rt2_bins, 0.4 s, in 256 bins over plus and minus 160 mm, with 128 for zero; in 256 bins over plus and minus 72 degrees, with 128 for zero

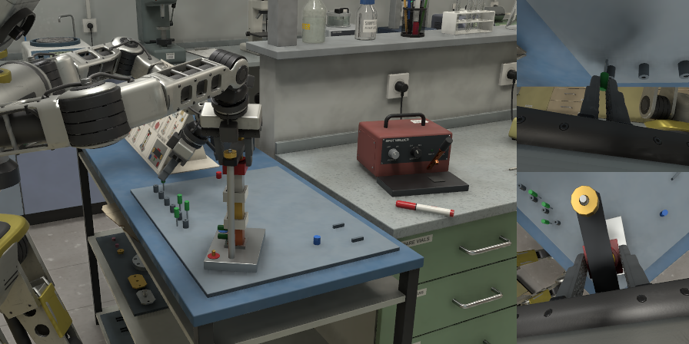R 503 62 222, 2 38 -92, 100 -5 0, 44. L 276 401 56, -61 1 -79, -1 -100 -1, 10. Base. Camera 627 -1059 607, -6 94 -34, 100 7 0

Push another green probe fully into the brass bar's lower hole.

0 128 128 128 128 128 128 174 128 128 133 128 128 128 241 128 128 128
